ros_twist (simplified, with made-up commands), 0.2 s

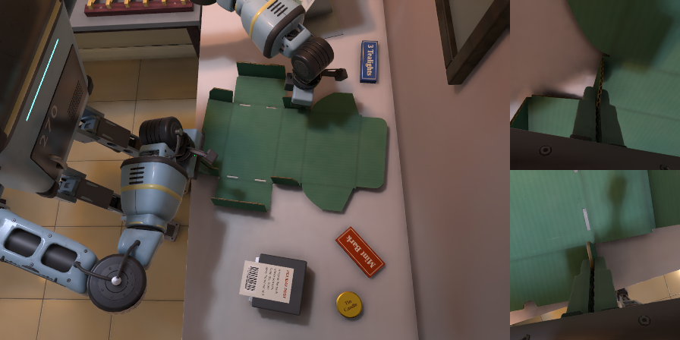R 399 -26 61, 27 0 -96, 4 -100 1, 2. L 597 201 49, -14 0 -99, 5 -100 0, 2. Base. Camera 660 -291 1005, -14 28 -95, 98 19 -9

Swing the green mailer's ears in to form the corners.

right_twist: {linear: {x: 0.045, y: -0.001, z: 0.013}, angular: {x: -0.04, y: 0.82, z: 0.01}}
right_gripper: {position: 0.003}
left_twist: {linear: {x: -0.020, y: 0.003, z: 0.022}, angular: {x: 0.03, y: -0.50, z: 0.02}}
left_gripper: {position: 0.003}
cmd_vel: {linear: {x: 0.000, y: 0.000}, angular: {z: 0.00}}
